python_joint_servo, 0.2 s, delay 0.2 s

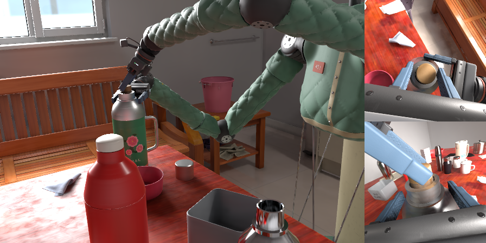R joints 24 28 2 108 -94 66 -39, 821 -291 272, 55 82 -15, 83 -56 1, 92. L joints 109 5 -105 89 -105 57 65, 824 -290 327, 53 -29 -80, -48 -88 0, 50. Torso joints 618. Base. Camera 1090 975 573, -34 -89 -29, -93 37 -4
right.servo_j([0.427, 0.488, 0.035, 1.878, -1.637, 1.149, -0.675])
right.gripper.move(0.092)
left.servo_j([1.898, 0.083, -1.828, 1.560, -1.836, 1.002, 1.132])
left.gripper.move(0.050)
torso.move(0.618)
base.move(0.000, 0.000, 0.000)

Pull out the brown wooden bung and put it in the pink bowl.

right.servo_j([0.428, 0.492, 0.025, 1.873, -1.645, 1.157, -0.671])
right.gripper.move(0.090)
left.servo_j([1.896, 0.083, -1.827, 1.558, -1.836, 1.001, 1.136])
left.gripper.move(0.010)
torso.move(0.617)
